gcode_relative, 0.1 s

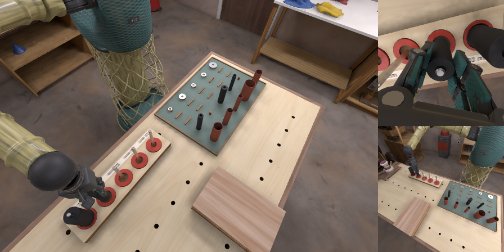R 789 -527 1039, 0 1 -100, -25 -97 -1, 35. Base. Camera 1072 -382 1697, -37 35 -86, 63 78 4

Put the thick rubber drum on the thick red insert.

G91 G1 X-0.1 Y0.0 Z-3.8 A0.0 B0.0 C0.0 S25.9
